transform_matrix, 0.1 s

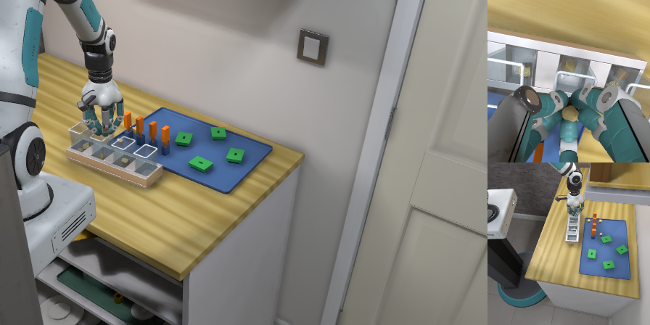R 532 121 111, 0 0 -100, 74 67 0, 16, tips 0 -15 147, 16 -5 147, 10 13 147, -10 13 147, -13 -5 147. Base. Camera -540 -639 894, 79 26 -56, 36 -93 8
matrix: -0.669 0.743 -0.003 0.532 0.743 0.669 0.002 0.121 0.003 -0.001 -1.000 0.111; gripper: 0.016; thumb: 0.000 -0.015 0.147; index: 0.016 -0.005 0.147; middle: 0.010 0.013 0.147; ring: -0.010 0.013 0.147; little: -0.013 -0.005 0.147
base: 0.000 0.000 0.000

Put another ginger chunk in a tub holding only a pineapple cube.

matrix: -0.669 0.743 -0.002 0.534 0.743 0.669 0.002 0.120 0.003 -0.001 -1.000 0.115; gripper: 0.018; thumb: 0.000 -0.016 0.146; index: 0.017 -0.006 0.146; middle: 0.010 0.014 0.147; ring: -0.011 0.014 0.146; little: -0.014 -0.006 0.146
